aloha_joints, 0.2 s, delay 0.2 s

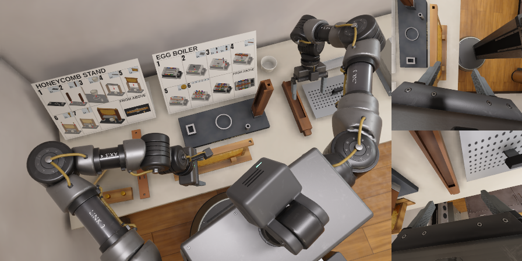R joints 84 55 -130 70 -77 33 121, 333 -535 130, -54 22 -81, -38 -93 0, 110. L joints 97 14 -102 136 -56 -3 90, 296 25 283, -18 -32 -93, -87 50 0, 74. Torso joints 856. Base. Camera 115 114 1284, 29 -15 -95, -57 -82 -5
[1.693, 0.248, -1.788, 2.375, -0.977, -0.057, 1.563, 0.67, 1.465, 0.965, -2.271, 1.220, -1.342, 0.573, 2.103, 1.00, 0.856, 0.000, 0.000, 0.000]

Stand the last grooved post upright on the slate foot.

[1.693, 0.244, -1.787, 2.370, -0.977, -0.055, 1.563, 0.67, 1.465, 0.971, -2.269, 1.220, -1.342, 0.573, 2.107, 1.00, 0.856, 0.000, 0.000, 0.022]
